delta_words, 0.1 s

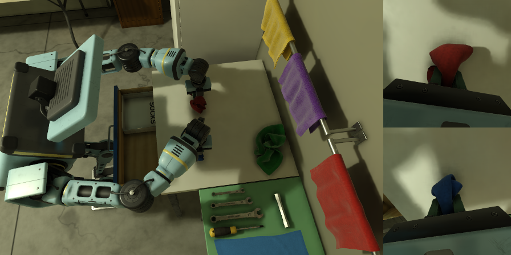R 15 1055 407, 0 100 0, 100 0 7, 23. L 19 1053 687, -1 100 1, 98 0 19, 21. Base. Camera 1212, -1 90 45, 100 1 0

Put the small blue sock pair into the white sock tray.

R left 2 up 12 tipaway 0 close 1 L left 4 up 11 away 1 tipaway 0 close 2 B500500500
